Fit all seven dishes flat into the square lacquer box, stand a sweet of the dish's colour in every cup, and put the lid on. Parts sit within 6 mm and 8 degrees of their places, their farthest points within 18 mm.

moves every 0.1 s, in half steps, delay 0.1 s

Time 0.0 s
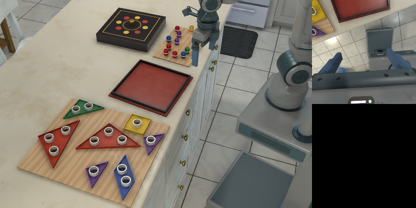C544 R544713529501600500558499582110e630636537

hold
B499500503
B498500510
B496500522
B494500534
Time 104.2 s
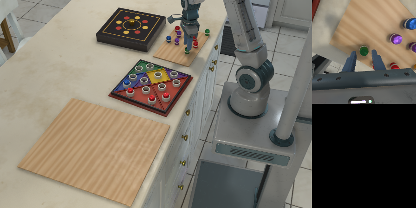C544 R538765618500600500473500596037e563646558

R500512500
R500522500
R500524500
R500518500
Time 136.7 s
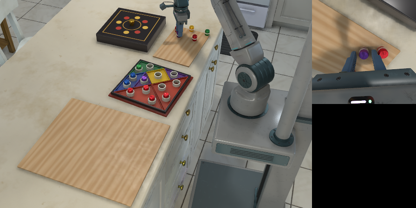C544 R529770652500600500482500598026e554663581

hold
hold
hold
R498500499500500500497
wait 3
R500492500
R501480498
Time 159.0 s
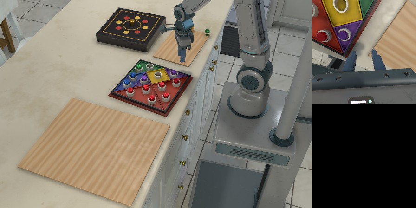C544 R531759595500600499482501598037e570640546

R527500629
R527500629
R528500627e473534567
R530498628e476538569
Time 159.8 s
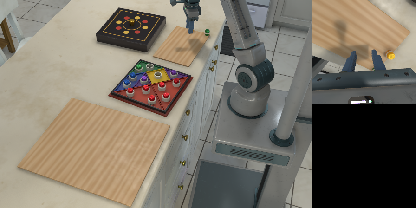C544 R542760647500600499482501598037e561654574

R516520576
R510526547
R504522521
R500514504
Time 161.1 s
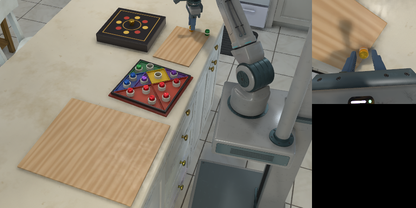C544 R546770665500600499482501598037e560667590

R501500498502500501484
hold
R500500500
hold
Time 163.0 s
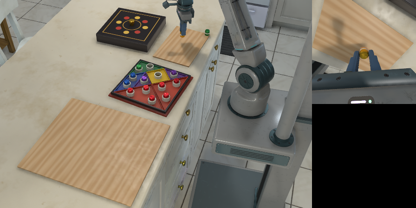C544 R530758630500600500482500598023e560649563

R445500383
R447500384
R447500384
R445500383
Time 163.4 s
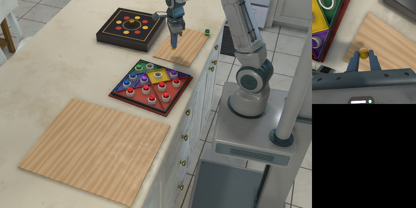C544 R518758605500600500482500598023e561644550

R445500383
R448500387
R451500393
R460506417
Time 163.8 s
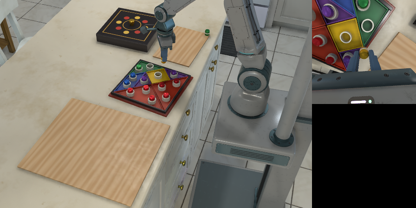C544 R507758580500600501482499598023e562642540

R473512443
R486514471
R494512490
hold
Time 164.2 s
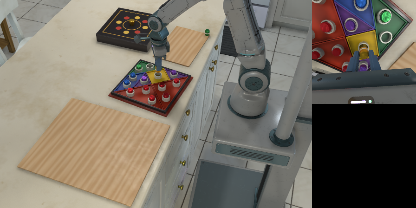C544 R503761572500600500482500598023e560643538

hold
R502500501
hold
R500502500
R500508500
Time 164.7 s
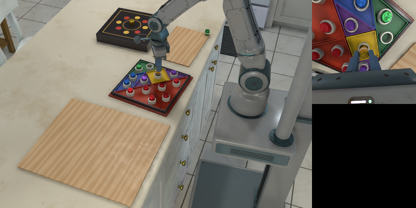C544 R503761572500600500482500598023e559643538

R500514500
R500518500
R500522500
R500522500
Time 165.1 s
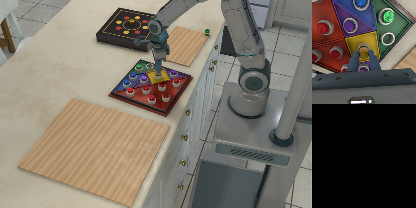C544 R503765572500600500482500598023e557644539

R500518500
R500514500
R501510498
hold
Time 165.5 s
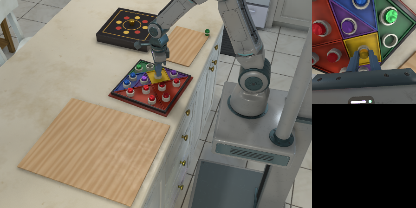C544 R503768572500600500482500598023e555645540

hold
R500500500
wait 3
R500500500500500500508
hold
hold
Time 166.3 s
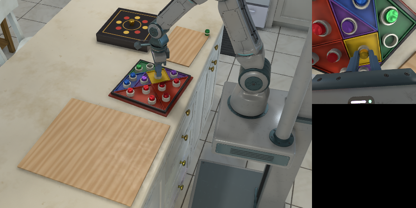C544 R503768572500600500482500598031e555645540

hold
R500496500
R500490500
R505476507500500500506
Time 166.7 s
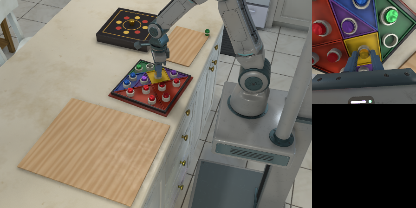C544 R503768572500600500482500598031e555645540

R516460521
R532456541
R550470566500502500500
R565488588500504500500
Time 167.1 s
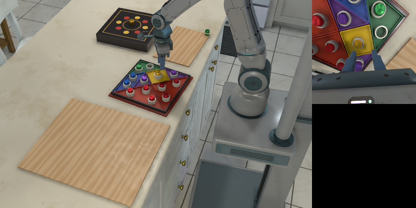C544 R509760581500600500483500598037e563642541

R572498599
R574500600500504500500
R576500601
R576500601501502498500
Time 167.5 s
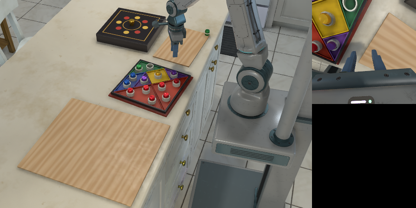C544 R523759599500600500485500599037e565642546

R576500601501504498500
R574500600
R576500601500502500500
R576500601500504500500
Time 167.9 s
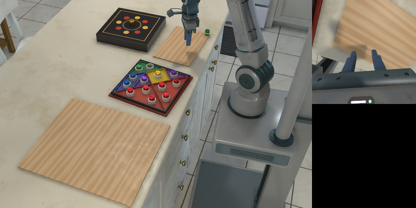C544 R541759624500600499487501599037e566645559

R575500603
R574500600503502499500
R573500597503504499500
R563506587
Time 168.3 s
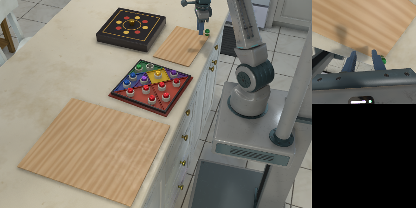C544 R555759643500600500489500599037e568650570

R547518566500502500500
R531526543
R514522520
R504514505
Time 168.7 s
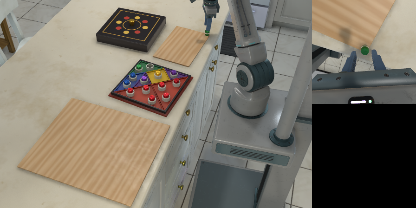C544 R565763656500600499491501600037e570656581

hold
R500502500
R500500500
hold
R500504500
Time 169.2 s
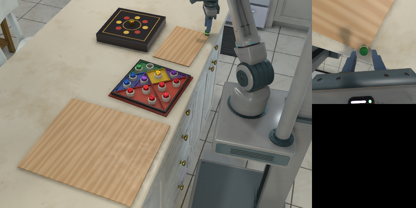C544 R565765656500600500491500600037e569657582

R502514501
R503522499
R503522499
R500516500
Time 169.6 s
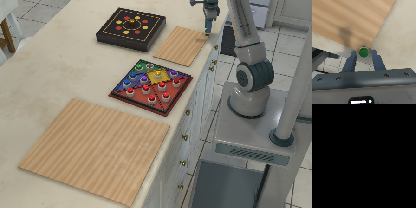C544 R565768656500600500491500600037e569658584

hold
hold
R500500500500500500484
hold
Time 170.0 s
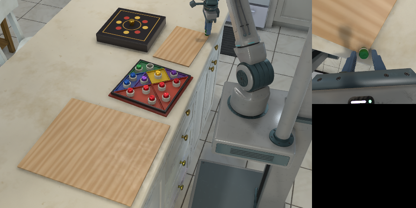C544 R565770656500600500491500600037e569659585

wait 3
R500500500500500500497
hold
hold
R500492500
R498478499
R492458493e495484476
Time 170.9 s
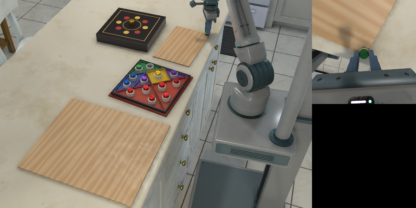C544 R565769656500600500491500600023e569659584

R482448483
R460456461
R440476440
R422490423
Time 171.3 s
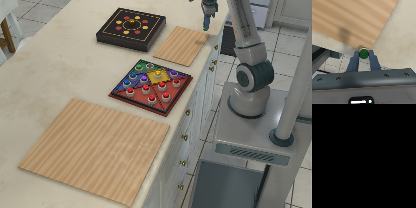C544 R559759650500600500491500600023e567652574

R413498415
R411500414
R409500413
R409500413
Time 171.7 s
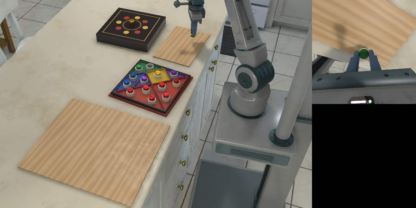C544 R543759635500600500491500600023e564649565

R409500413
R411500414
R412500412
R409500413
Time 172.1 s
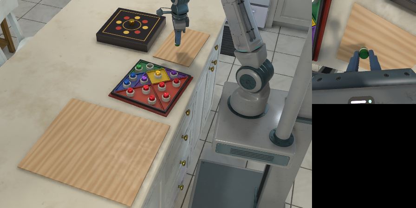C544 R524759616500600500491500600023e560646555

R409500413
R413500415
R419500421e468506468
R436506438e470508476
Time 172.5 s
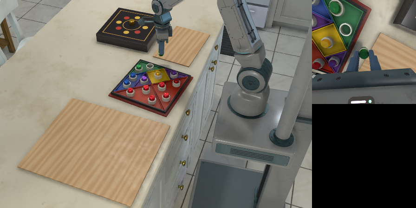C544 R502759595500600501491499600023e553647546

R455512458e476510486
R477514480
R492512493
R499508497497500501500
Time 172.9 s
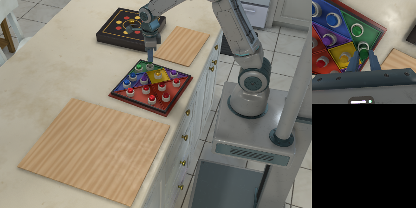C544 R494761587500600501491499600023e550648544

R500502500
hold
hold
R502506501
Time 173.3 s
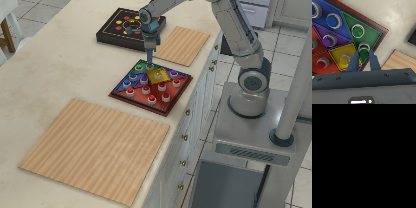C544 R494762587500600499491501600023e549648544

R502514501
R502520501
R500520500
R500520500
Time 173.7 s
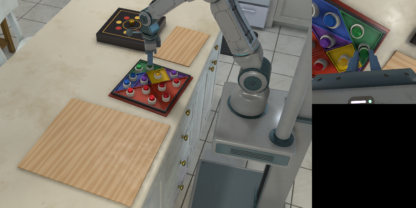C544 R494765587500600499491501600023e548649545

R500520500
R500514500
R498508499
R500504500
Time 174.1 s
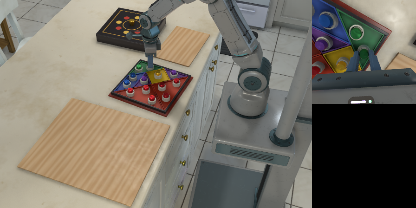C544 R494768587500600499491501600023e546651546

hold
hold
R500500500
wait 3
R500500500500500500508
hold
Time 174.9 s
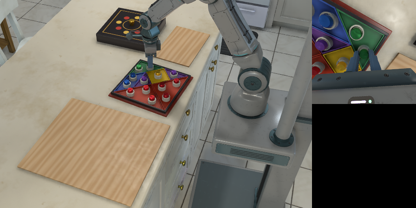C544 R494768587500600499491501600023e546651546

hold
hold
R500498500
R499490502
R498474508502502501519
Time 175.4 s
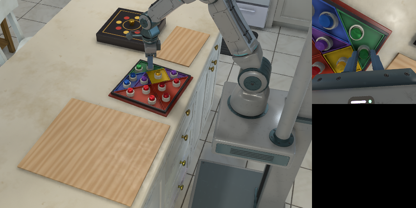C544 R494768587500600499491501600031e547650546

R493452519501508503500
R488436541500514504500
R478430570500524504500
R469438593499532506500
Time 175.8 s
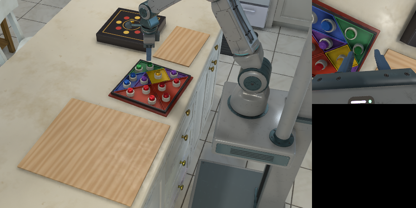C544 R491755596497600500502500600050e549649547

R466460603500536507500
R468482608502536508500
R466494607502536508500
R465498609502536508500
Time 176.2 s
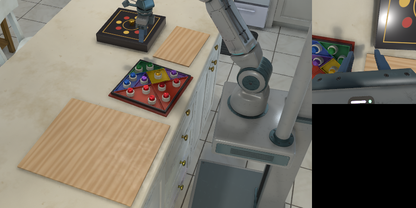C544 R484750619492600502528500596050e543656557

R467500610504536509500
R467500610504538509500
R466498607505538507500
R466500607505536507500
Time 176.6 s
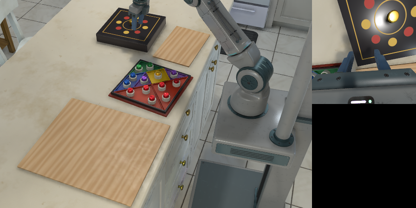C544 R477750639488599506551500586050e537665566

R467500606507534508500
R473506595505532507500
R480518571504524505500
R485526547505516503500
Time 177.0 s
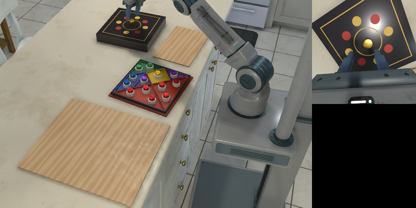C544 R471751660486598513570500571050e531682580

R491522523503508502500
R496512507
R499506502
hold
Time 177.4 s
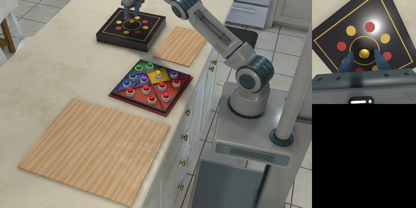C544 R469755665486598515574500567050e530690585

hold
hold
R501512498
R501528498
R500536500
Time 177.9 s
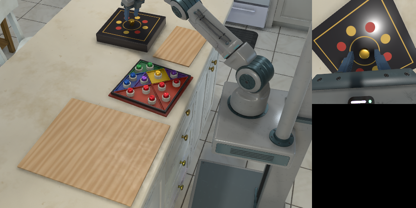C544 R469756665486598515574500567050e530690585

R500532500
R500522500
R500512500
R500506500
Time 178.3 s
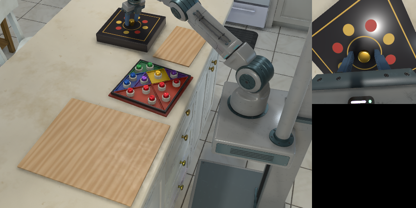C544 R469763665486598515574500568050e529692585

hold
hold
R500500500500500500471
hold
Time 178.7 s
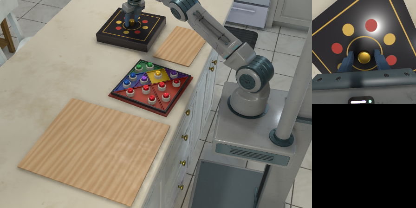C544 R469763664486598515574500567048e529692585

hold
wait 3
R500490500
R501478498
R504452489
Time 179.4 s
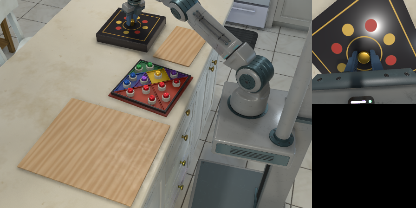C544 R469763665486598515574500567029e529692585

R509432473
R513428441502502501500e505420438
R520442413
R525464392500504500500
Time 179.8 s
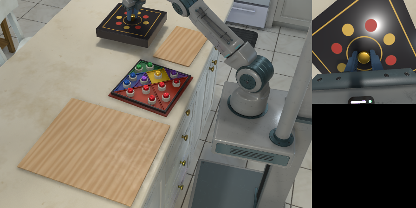C544 R471751656486598516575500567029e531676573

R531484386
R530496384497504501500
R530496384
R530496384498504499500
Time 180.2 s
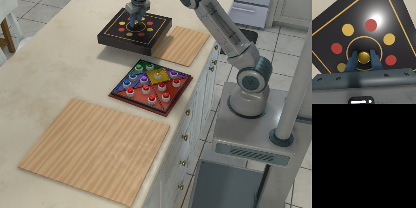C544 R477749632486598516577500564029e538659554

R530496384
R528498383498502499500
R528496383498502499500
R527496384498504499500e547464435
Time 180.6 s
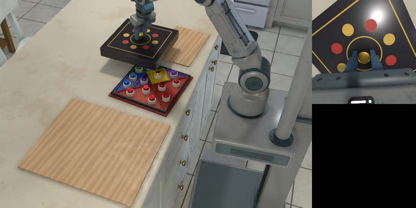C544 R483749610487598516578500563029e545651543

R527496384500504500500
R528498383
R530496384498502499500
R528496387498504499500
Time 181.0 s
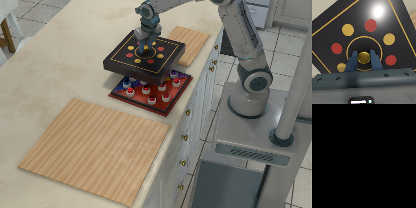C544 R490748582487598517580500560029e560642528

R526498395
R520504417
R516508444497500501500
R507510472
